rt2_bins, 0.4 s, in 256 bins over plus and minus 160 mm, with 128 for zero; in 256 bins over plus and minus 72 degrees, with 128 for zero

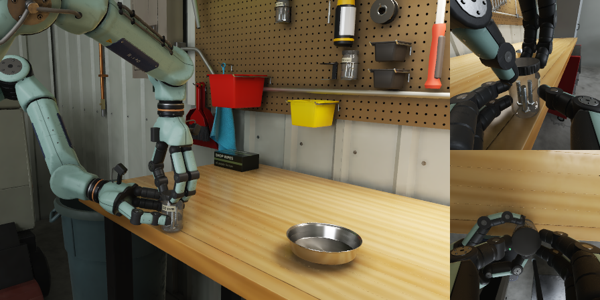R 612 -276 94, -1 0 -100, 0 -100 0, 39, tips 0 -32 175, 15 32 178, -15 29 178. L 610 -270 37, 51 -84 -21, -86 -52 0, 43, tips 0 32 176, 15 -33 178, -15 -33 178. Camera 115 -1002 352, 67 73 -18, 74 -67 1

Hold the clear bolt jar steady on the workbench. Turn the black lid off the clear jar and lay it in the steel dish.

0 127 128 128 128 128 193 214 128 128 128 128 128 128 128 128 128 128 128 128 128 128 128 208 128 128 128 128 128 128 128 128 128
